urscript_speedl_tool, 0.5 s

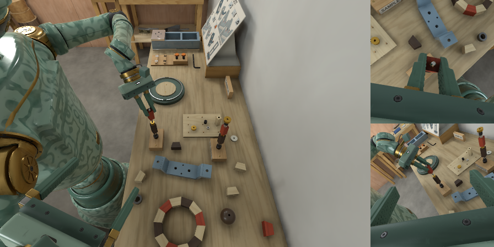R -147 313 103, 26 33 91, 89 28 -36, 110. L -128 491 413, 37 80 -47, -77 -1 -63, 19. Base. Camera 705, 0 81 59, 100 0 0

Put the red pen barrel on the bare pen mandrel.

speedl(in_tool([0.000, 0.000, 0.000, 0.00, 0.00, 0.00]), a=5) # right
rq_move(0) # right
speedl(in_tool([-0.024, 0.001, 0.031, 0.00, 0.00, 0.01]), a=5) # left
rq_move(223) # left
set_base([0.000, 0.000, 0.000])
